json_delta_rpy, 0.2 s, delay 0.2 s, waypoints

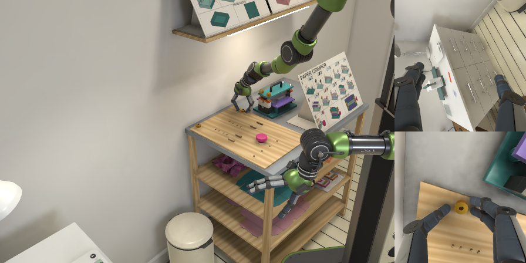R 302 -715 26, 0 -1 -100, -87 48 0, 36, tips 0 -27 145, 12 26 146, -12 26 147. L 417 191 198, 76 -7 -65, -64 6 -76, 126, tips 0 75 145, 12 -74 147, -12 -74 147. Base. Camera 677 1037 996, -6 -85 -52, -99 10 -6

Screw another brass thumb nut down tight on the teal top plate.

{"right": {"position": {"x": -0.3, "y": 0.2, "z": -0.2}, "rotation": {"roll": 0.6, "pitch": -0.2, "yaw": 0.5}, "grip": 0.19, "thumb": {"thumb_x": 0.0, "thumb_y": 6.6, "thumb_z": -0.4}, "index": {"index_x": 0.0, "index_y": -7.0, "index_z": -0.4}, "middle": {"middle_x": 0.0, "middle_y": -7.2, "middle_z": -0.4}}, "left": {"position": {"x": -0.3, "y": -0.2, "z": 0.2}, "rotation": {"roll": -0.2, "pitch": 0.2, "yaw": 0.0}, "index": {"index_x": 0.0, "index_y": -0.1, "index_z": 0.0}, "middle": {"middle_x": 0.0, "middle_y": -0.1, "middle_z": 0.0}}, "base": {"forward": -0.2, "left": -0.2, "turn_left": 0.0}}
